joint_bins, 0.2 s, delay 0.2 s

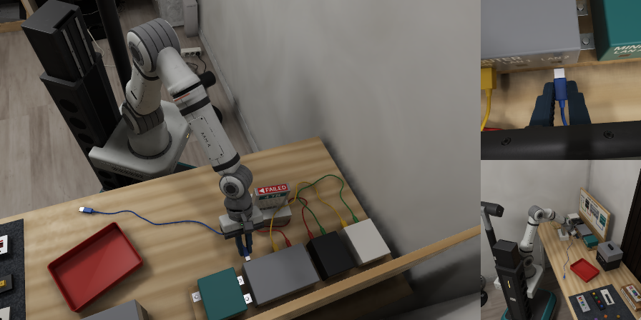R joints 32 17 114 -34 22 -129, 514 -341 52, 31 -44 -85, -82 -57 0, 14. Torso joints 274. Base. Camera 499 -635 940, -7 55 -84, 96 26 9

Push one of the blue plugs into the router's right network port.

129 130 125 130 128 125 0 128 128 128 128
